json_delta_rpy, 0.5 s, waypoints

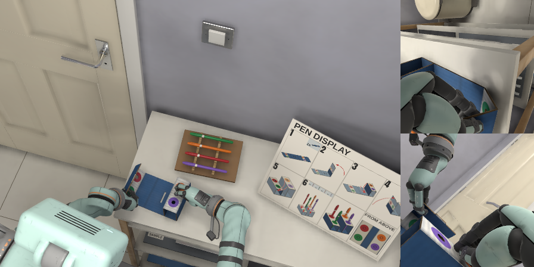R 444 -50 77, 13 65 -75, 14 74 66, 0, tips 11 44 100, 18 46 106, 3 51 109. L 395 107 53, 66 39 -64, 0 85 53, 0, tips 13 -33 104, 18 -42 105, 4 -43 104. Base. Camera -126 -296 1678, 44 15 -89, 38 -92 3

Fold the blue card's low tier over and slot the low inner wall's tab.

{"right": {"position": {"x": -0.4, "y": 0.6, "z": -12.5}, "rotation": {"roll": -1.2, "pitch": 1.0, "yaw": 0.0}, "thumb": {"thumb_x": 2.1, "thumb_y": -3.3, "thumb_z": 2.3}, "index": {"index_x": -0.7, "index_y": -8.1, "index_z": -2.8}, "middle": {"middle_x": 0.6, "middle_y": -12.4, "middle_z": -5.3}}, "left": {"position": {"x": 0.8, "y": -7.2, "z": -21.2}, "rotation": {"roll": 27.7, "pitch": -6.0, "yaw": -10.7}, "thumb": {"thumb_x": 3.2, "thumb_y": -25.3, "thumb_z": -12.6}, "index": {"index_x": -2.1, "index_y": 16.7, "index_z": -8.6}, "middle": {"middle_x": 0.1, "middle_y": 4.3, "middle_z": -2.2}}, "base": {"forward": 0.0, "left": -0.2, "turn_left": 0.0}}
